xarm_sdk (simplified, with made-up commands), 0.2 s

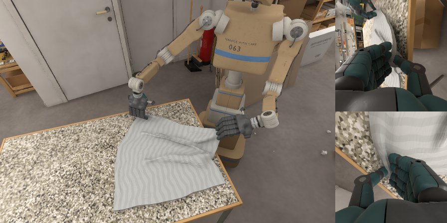R 484 -555 29, 5 1 -100, 100 -3 5, 0, tips 0 -21 180, 43 5 184, 14 5 184, -14 5 184, -43 5 184. L 516 -11 116, 19 -83 -52, -33 44 -83, 0, tips 0 16 181, 43 -8 184, 14 -8 184, -14 -9 184, -43 -8 184. Camera 1260 -39 1049, -63 -25 -74, -35 94 -3
right.set_servo_cartesian([483.7, -554.7, 29.5, 177.0, -0.4, 88.4])
right.set_gripper_position(0)
right.move_thumb(0.0, -21.0, 180.4)
right.move_index(42.7, 4.6, 183.6)
right.move_middle(14.2, 4.7, 183.6)
right.move_ring(-14.2, 4.7, 183.6)
right.move_little(-42.7, 4.6, 183.6)
left.set_servo_cartesian([516.5, -10.9, 116.1, -122.1, -11.1, -160.1])
left.set_gripper_position(0)
left.move_thumb(0.0, 16.3, 181.4)
left.move_index(42.7, -8.5, 183.8)
left.move_middle(14.2, -8.5, 183.8)
left.move_ring(-14.2, -8.5, 183.8)
left.move_little(-42.7, -8.4, 183.8)

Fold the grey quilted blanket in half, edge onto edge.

right.set_servo_cartesian([483.8, -558.7, 49.2, 177.1, -0.5, 86.5])
right.move_thumb(0.0, -11.4, 177.0)
right.move_index(42.7, 0.3, 181.9)
right.move_middle(14.2, 0.4, 181.9)
right.move_ring(-14.2, 0.4, 181.9)
right.move_little(-42.7, 0.3, 181.9)
left.set_servo_cartesian([519.9, -15.2, 138.9, -120.5, -13.5, -159.9])
left.move_thumb(0.0, 3.3, 176.0)
left.move_index(42.7, -3.1, 181.5)
left.move_middle(14.2, -3.1, 181.5)
left.move_ring(-14.2, -3.1, 181.5)
left.move_little(-42.7, -3.1, 181.5)
